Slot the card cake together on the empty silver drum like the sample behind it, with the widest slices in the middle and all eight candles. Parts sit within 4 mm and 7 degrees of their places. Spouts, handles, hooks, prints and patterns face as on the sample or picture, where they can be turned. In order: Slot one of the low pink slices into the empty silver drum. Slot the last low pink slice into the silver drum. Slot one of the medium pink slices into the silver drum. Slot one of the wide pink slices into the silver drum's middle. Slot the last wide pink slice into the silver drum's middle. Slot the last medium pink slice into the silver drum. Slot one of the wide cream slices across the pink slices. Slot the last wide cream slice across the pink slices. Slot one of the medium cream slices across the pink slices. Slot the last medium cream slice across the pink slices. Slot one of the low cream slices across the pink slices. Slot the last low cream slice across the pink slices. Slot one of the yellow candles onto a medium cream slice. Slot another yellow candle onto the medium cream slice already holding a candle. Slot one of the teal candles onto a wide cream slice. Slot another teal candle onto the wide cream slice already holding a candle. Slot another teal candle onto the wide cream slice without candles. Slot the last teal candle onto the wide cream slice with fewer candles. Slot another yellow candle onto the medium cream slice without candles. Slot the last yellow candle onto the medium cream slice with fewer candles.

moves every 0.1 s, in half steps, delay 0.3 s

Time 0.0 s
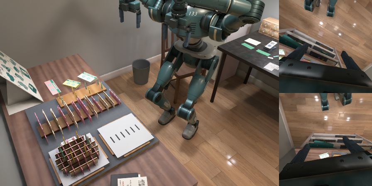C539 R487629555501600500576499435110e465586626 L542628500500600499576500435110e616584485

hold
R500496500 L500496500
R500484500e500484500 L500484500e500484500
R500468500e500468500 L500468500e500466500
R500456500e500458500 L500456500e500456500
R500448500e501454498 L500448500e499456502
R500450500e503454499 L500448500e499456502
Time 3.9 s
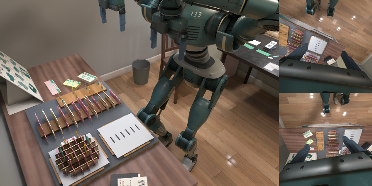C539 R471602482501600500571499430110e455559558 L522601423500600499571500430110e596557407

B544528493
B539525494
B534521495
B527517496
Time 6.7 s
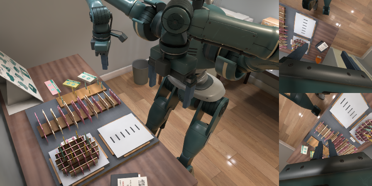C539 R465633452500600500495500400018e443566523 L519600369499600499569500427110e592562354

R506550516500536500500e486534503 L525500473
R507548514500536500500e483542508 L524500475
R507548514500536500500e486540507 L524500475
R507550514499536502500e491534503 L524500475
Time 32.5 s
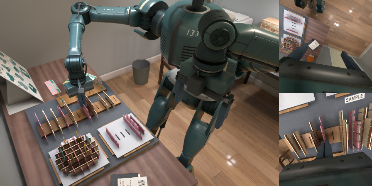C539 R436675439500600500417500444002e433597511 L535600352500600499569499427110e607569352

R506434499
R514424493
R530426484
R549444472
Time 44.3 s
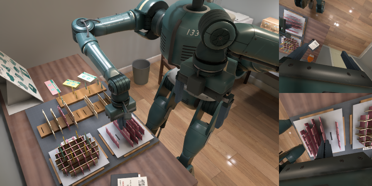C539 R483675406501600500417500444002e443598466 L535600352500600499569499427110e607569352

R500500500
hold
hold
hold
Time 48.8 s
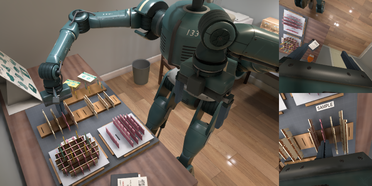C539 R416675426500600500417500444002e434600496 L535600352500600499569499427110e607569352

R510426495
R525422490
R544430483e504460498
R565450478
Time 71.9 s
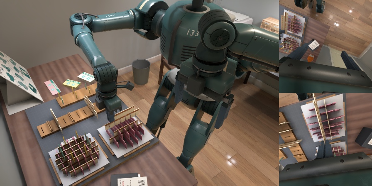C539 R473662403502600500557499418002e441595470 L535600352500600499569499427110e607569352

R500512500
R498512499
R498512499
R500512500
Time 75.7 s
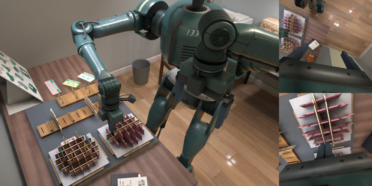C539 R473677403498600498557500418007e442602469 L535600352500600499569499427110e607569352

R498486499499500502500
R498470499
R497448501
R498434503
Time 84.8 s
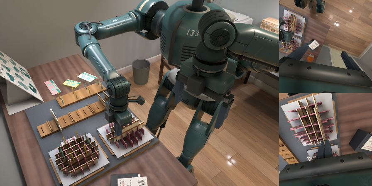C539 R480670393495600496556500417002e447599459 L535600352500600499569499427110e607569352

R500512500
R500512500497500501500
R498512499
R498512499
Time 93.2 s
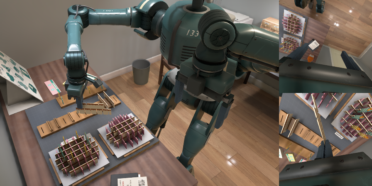C539 R442658418493600500497500400002e434593491 L535600352500600499569499427110e607569352

R560500477500460500500
R560502477500460500500e510492466
R559504479500462500500
R549508484501468498500
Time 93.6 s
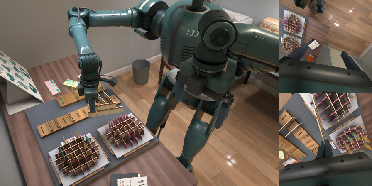C539 R455658413494600498526500403002e436593485 L535600352500600499569499427110e607569352

R531514489499478497500
R516512494498488499500
hold
hold
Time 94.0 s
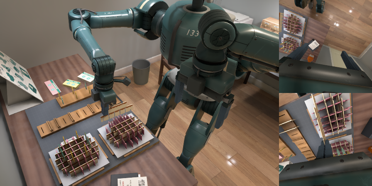C539 R467659409494600497552500414002e438593478 L535600352500600499569499427110e607569352

hold
R498502499
R498506499
R500510500501500503500
R500510500
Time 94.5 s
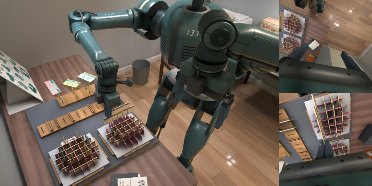C539 R470661408495600496556499417002e438594476 L535600352500600499569499427110e607569352

R500510500
R500512500
R500512500
R500512500
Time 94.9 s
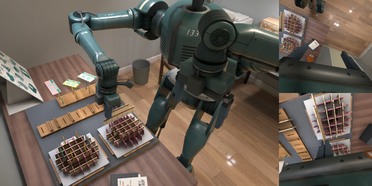C539 R469662408494600496556500417002e439594476 L535600352500600499569499427110e607569352

R500512500
R500512500
R500510500
R500510500
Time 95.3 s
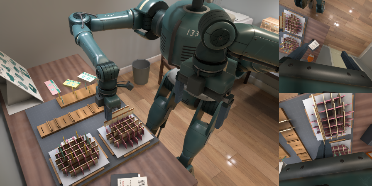C539 R469665408494600496556500417002e439596476 L535600352500600499569499427110e607569352

R500510500
R500510500
R500512500
R500512500
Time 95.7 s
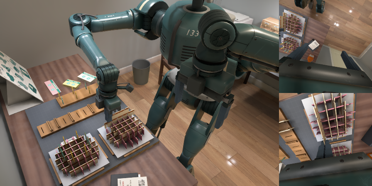C539 R469667408494600496556500417002e439597475 L535600352500600499569499427110e607569352

R500512500
R500512500
R500512500
R498510499
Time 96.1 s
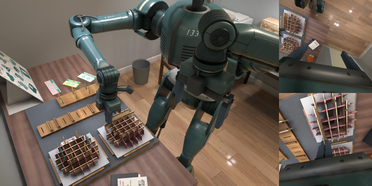C539 R469669408494600496556500417002e439598475 L535600352500600499569499427110e607569352

R498510499
R500510500
R500512500499502502500
R500512500
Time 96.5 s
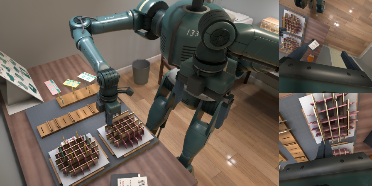C539 R469672408494600496556500417002e439599475 L535600352500600499569499427110e607569352

R500512500
R500512500
R498510499
R498510499
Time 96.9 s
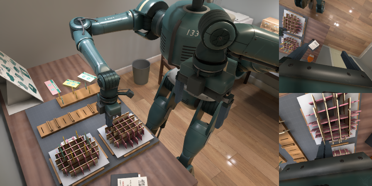C539 R469674408493600496555500417002e439601475 L535600352500600499569499427110e607569352

R498512499499500502500
R500512500
R498510499498500503500
R498506499497500505500
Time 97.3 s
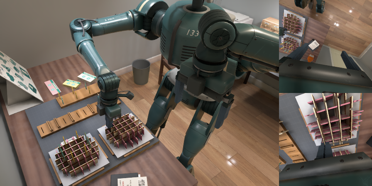C539 R469676408494600496555500417002e439602474 L535600352500600499569499427110e607569352

hold
R499504502497500505500
hold
hold
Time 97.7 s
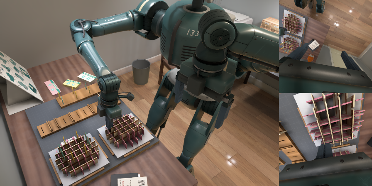C539 R469677408492600495555500417002e439602474 L535600352500600499569499427110e607569352

R500500500500500500500
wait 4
R500500500500500500516
hold
hold
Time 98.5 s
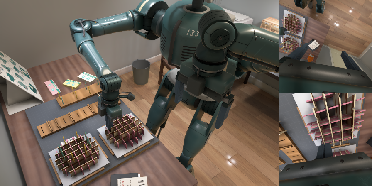C539 R469677408491599494555500417002e439602475 L535600352500600499569499427110e607569352

hold
R500492500
R500476500
R499456502
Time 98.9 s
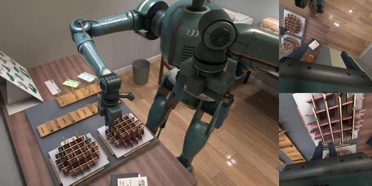C539 R469677408491599494555500417018e439602475 L535600352500600499569499427110e607569352

R499436502
R497430508500508500500
R496436517499522497500
R494454532498532496500
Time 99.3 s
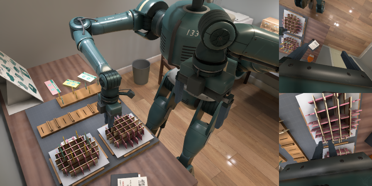C539 R469672408491599494555500417018e439599475 L535600352500600499569499427110e607569352

R491478547499536494500
R487498556499538494500
R488508559501538496500
R487512561501538496500
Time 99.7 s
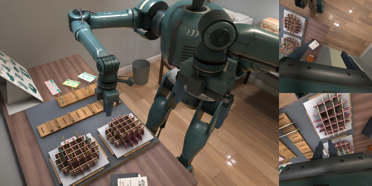C539 R468659412491599494543499410018e437593480 L535601352500600499569499427110e607569352

R487514561500538493500
R488514559500538493500
R488512559499538494500e496502564
R488512559499538494500
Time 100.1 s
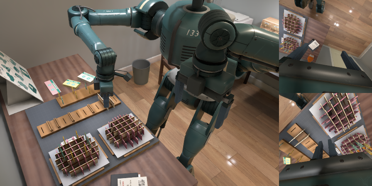C539 R466660424494600496516497401018e434594492 L535601352500600499569499427110e607569352

R488512559499538494500
R488512559501538496500
R488512559501538496500
R488512559499538494500
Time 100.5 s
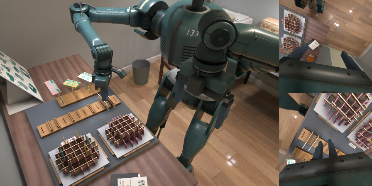C539 R463662437498600496487496401018e433595507 L535600352500600499569500427110e607569352

R488512559499538494500
R488512559501538496500
R488512559501538496500
R487518556499536494500
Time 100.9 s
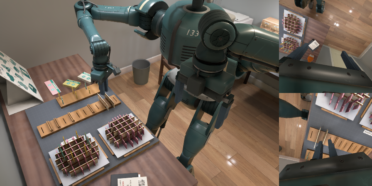C539 R460665450501600496459496409018e435598522 L535601352500600499569500427110e607569352

R489530550499538494500
R491542535499536494500
R496550521499534494500
R498550511501526496500
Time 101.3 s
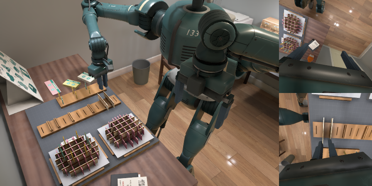C539 R457668463503600495435498424018e441600538 L535601352500600499569500427110e607569352

R499542502501512498500
R499526497
R500512500
R500502500
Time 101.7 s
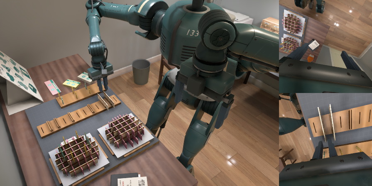C539 R456678468506600493418501443018e444603544 L535600352500600499569499427110e607569352

hold
hold
hold
hold
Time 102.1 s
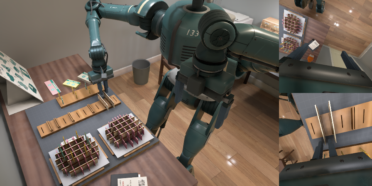C539 R456682468506600494417501444018e443604543 L535600352500600499569499427110e607569352

hold
R500500500499500502482
hold
hold
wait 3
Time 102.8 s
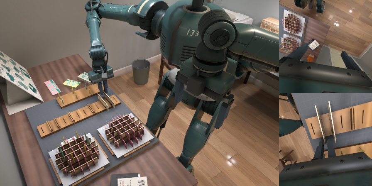C539 R456681468505600493417500444008e443604543 L535600352500600499569499427110e607569352

R500492500
R500478500
R502462497
R505448489500498500500
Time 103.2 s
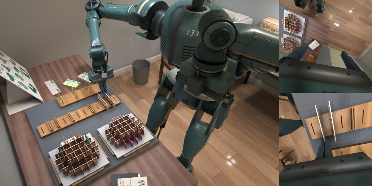C539 R456681468505600493417500444001e443604543 L535600352500600499569499427110e607569352

R509448472500490500500e485482476
R517460449500476500500e470482444
R522472433501466498500
R525480428501464498500
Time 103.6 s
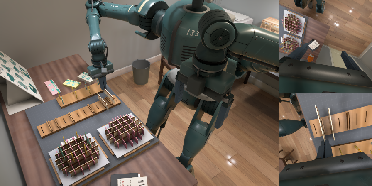C539 R457672466505600493418500442001e444602543 L535600352500600499569499427110e607569352

R525482425500464500500
R525482425500462500500
R526484424500462500500
R526484427498464499500
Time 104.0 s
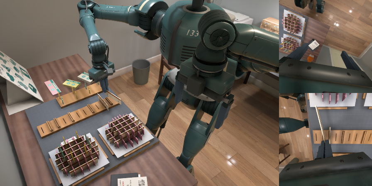C539 R462666452507600495435501424001e437599528 L535601352500600499569499427110e607569352

R526482427498464499500e498486412
R525482425499464502500
R525484425499462502500
R526484427500462500500
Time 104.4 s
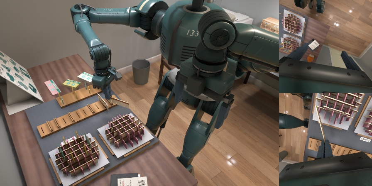C539 R468663436509600497458501409001e433598508 L535600352500600499569499427110e607569352

R524482427500464500500
R525482425498464499500
R525484425498464499500
R526484427500464500500
